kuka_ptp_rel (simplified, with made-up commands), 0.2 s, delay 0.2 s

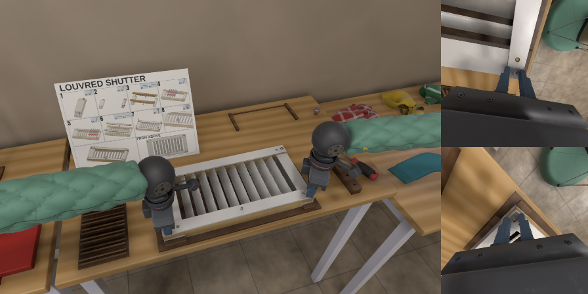R joints 96 59 -99 135 -91 85 -161, 546 -215 61, 0 0 -100, -84 55 0, 20. L joints 116 55 -122 134 94 -72 161, 549 214 61, 0 0 -100, -100 6 0, 20. Torso joints 598. Base. Camera 139 194 736, 68 -21 -70, -29 -96 1

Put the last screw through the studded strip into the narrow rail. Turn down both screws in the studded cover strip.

R: PTP_REL {A1 0.00, A2 -0.01, A3 0.01, A4 0.00, A5 0.00, A6 -0.01, A7 -0.12}
L: PTP_REL {A1 0.00, A2 0.02, A3 0.01, A4 0.00, A5 -0.01, A6 0.01, A7 -0.10}
L: GRIP(19.6)
